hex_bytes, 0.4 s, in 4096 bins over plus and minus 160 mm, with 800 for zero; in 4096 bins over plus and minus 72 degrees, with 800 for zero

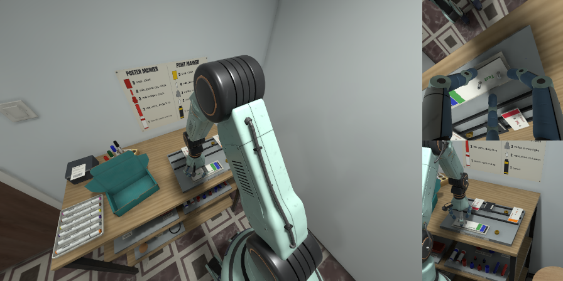R -77 654 420, -2 100 -1, -85 -1 52, 60, tips 0 -39 146, 32 19 146, -33 19 146. Base. Camera 713, 0 70 71, 100 0 0

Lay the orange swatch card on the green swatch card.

51387F6E17F57F99D583E800800800800800800800800800800800800
